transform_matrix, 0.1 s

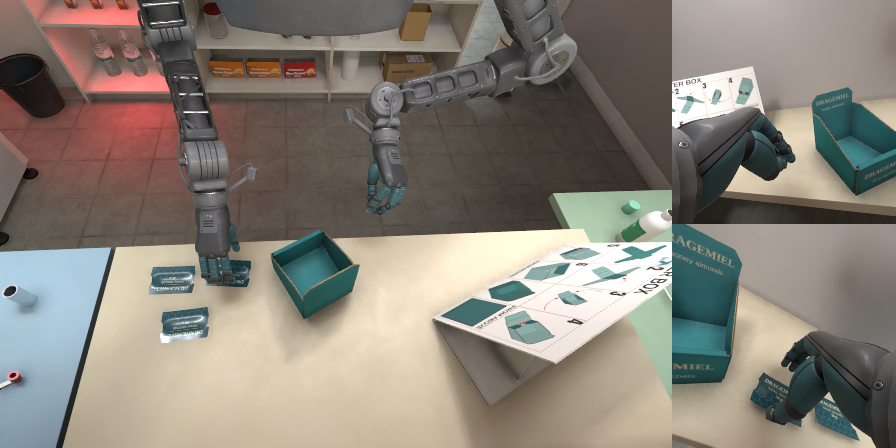R 332 -192 51, 14 10 -99, 99 -11 13, 64, tips 15 7 124, 21 86 126, 4 86 126, -12 87 121. L 248 114 114, 40 -30 -87, -88 -39 -27, 0, tips 11 -48 119, 23 -45 124, 2 -53 126, -13 -51 121. Camera 660 -44 745, -51 10 -86, 9 99 7
right matrix: 0.092 0.986 0.139 0.332 0.989 -0.106 0.100 -0.192 0.113 0.128 -0.985 0.051; gripper: 0.064; thumb: 0.015 0.007 0.124; index: 0.021 0.086 0.126; middle: 0.004 0.086 0.126; ring: -0.012 0.087 0.121
left matrix: 0.259 -0.878 0.402 0.248 -0.870 -0.393 -0.299 0.114 0.420 -0.273 -0.866 0.114; gripper: 0.000; thumb: 0.011 -0.048 0.119; index: 0.023 -0.045 0.124; middle: 0.002 -0.053 0.126; ring: -0.013 -0.051 0.121

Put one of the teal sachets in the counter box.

right matrix: 0.093 0.989 0.119 0.332 0.989 -0.105 0.102 -0.192 0.113 0.109 -0.988 0.048
left matrix: 0.259 -0.878 0.402 0.248 -0.870 -0.393 -0.298 0.114 0.419 -0.272 -0.866 0.114; thumb: 0.010 -0.042 0.120; index: 0.024 -0.049 0.125; middle: 0.003 -0.050 0.125; ring: -0.013 -0.051 0.122
